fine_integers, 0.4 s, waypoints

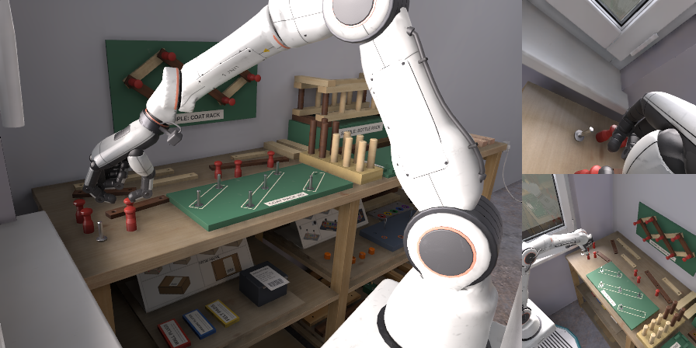R 717 137 74, 17 -13 -98, 60 80 0, 11, tips 24 43 154, 25 89 156, 9 62 105, -14 57 94, -30 55 84. Base. Camera -38 579 444, 59 -74 -34, -77 -63 3
71653,13667,7418,9213,27933,-1032,1107,2393,4323,15440,2498,8944,15618,906,6175,10497,-1380,5696,9359,-2999,5513,8447,0,0,0

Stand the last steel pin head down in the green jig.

72156,19503,5561,8383,28188,-899,1130,2400,4330,15440,2495,8918,15604,901,6191,10525,-1386,5715,9369,-2962,5505,8434,0,0,0
